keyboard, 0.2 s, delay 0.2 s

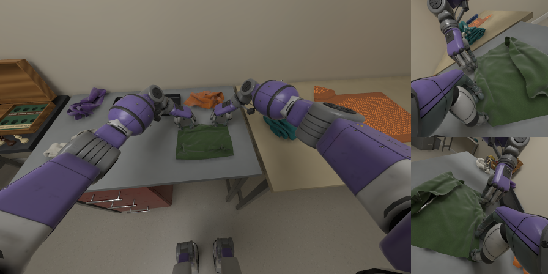R 76 528 453, 0 100 0, -100 0 9, 28, tips 15 25 125, 23 68 126, 6 69 125, -10 40 66. L -96 528 433, 0 100 0, -97 0 -26, 28, tips 15 -25 125, 23 -68 125, 6 -68 125, -10 -40 66. Base. Head -5 55. Camera 1343, 0 82 58, 100 0 0

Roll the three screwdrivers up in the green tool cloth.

R> index 1 0 -1 L> f1 e1
